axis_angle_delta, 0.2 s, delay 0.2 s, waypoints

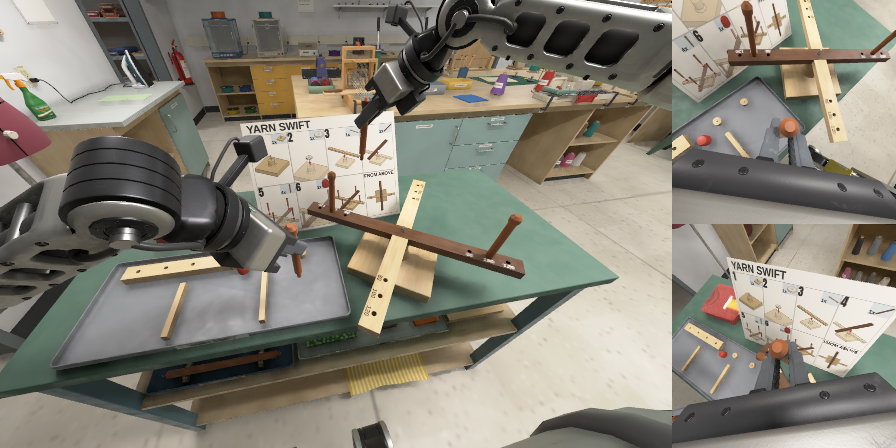R 567 -176 312, 55 39 -74, 58 -81 0, 13. L 364 -5 204, 36 -51 -78, -82 -57 -1, 13. Base. Head -13 43. Camera 121 -18 462, 72 -16 -68, -22 -98 0

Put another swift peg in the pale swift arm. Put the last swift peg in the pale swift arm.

right position: 1.2 -9.9 -2.8; rotation: 0.00 0.00 -1.00 2.5; gripper: 0.0
left position: -3.4 -7.5 0.6; rotation: -0.02 0.03 -1.00 11.2; gripper: 0.0
base: 0.0 0.0 0.0
head: 0.1 -0.1
